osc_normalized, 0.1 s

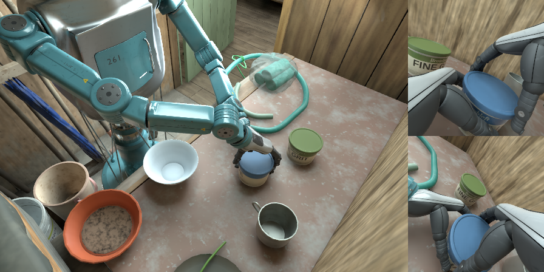R 644 59 875, -3 1 -100, 74 67 -1, 96, tips 15 -10 123, 22 111 121, 4 106 125. L 645 68 837, 47 -78 -41, -86 -51 -1, 90, tips 16 7 124, 21 -100 126, 4 -97 126. Camera 854 -403 1546, -44 49 -75, 74 67 0

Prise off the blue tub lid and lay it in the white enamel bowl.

[0.000, -0.004, 0.019, 0.000, 0.000, 0.000, -0.85, 0.000, 0.000, 0.000, 0.000, 0.000, 0.000, 0.000, 0.000, 0.000, 0.000, 0.000, 0.000, 0.000, 0.000, 0.000, -0.57, 0.000, 0.000, 0.000, 0.000, 0.000, 0.000, 0.000, 0.000, 0.000]
